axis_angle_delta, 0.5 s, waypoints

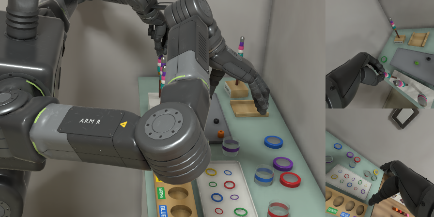R 471 -98 1055, 0 0 -100, 100 0 0, 96, tips 15 -12 123, 21 106 124, 4 106 125, -13 107 122, -28 104 102. L 365 404 961, 0 0 -100, -54 -84 0, 5, tips 15 -36 124, 24 -53 125, 6 -58 126, -10 -40 65, -21 -39 58. Base. Camera 235 -1071 1584, 8 87 -48, 100 -7 4

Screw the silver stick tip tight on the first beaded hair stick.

right position: 0.0 0.0 0.0; rotation: 0.58 0.68 0.45 0.1
left position: 0.0 0.0 0.0; rotation: 0.00 0.01 -1.00 29.0; gripper: 0.0; thumb: 0.1 -0.9 -0.2; index: -0.1 0.3 -0.1; middle: 0.0 0.7 -0.2; ring: 0.0 0.0 -0.6; little: 0.1 0.0 -0.4
base: 0.0 0.0 0.0
